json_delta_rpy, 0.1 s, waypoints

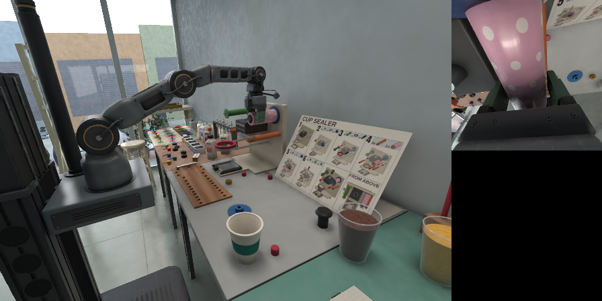R 682 55 270, 0 0 -100, -2 -100 0, 68. Base. Camera 151 -766 452, 39 87 -32, 90 -43 -7

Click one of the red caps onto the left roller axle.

{"arm": {"position": {"x": -0.2, "y": 0.1, "z": -0.4}, "rotation": {"roll": 0.1, "pitch": 0.1, "yaw": 0.1}}}
